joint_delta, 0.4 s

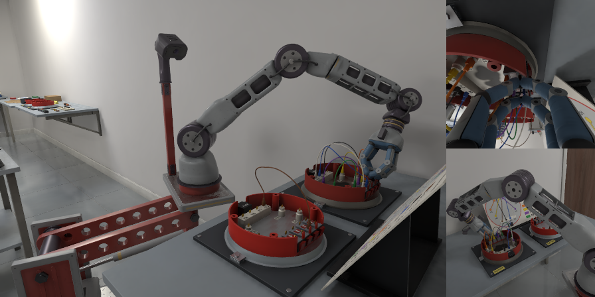R joints 32 46 71 -23 88 49, 761 -401 80, -53 -13 -84, 25 -97 -1, 0, tips 18 -7 146, 18 7 143, -18 8 147, -18 -7 146. Torso joints 285. Base. Camera 22 -1037 414, 34 90 -27, 93 -36 -2

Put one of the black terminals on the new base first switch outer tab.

R501509507497487501500t500539468i500453456m500500500r500499500 B500500500
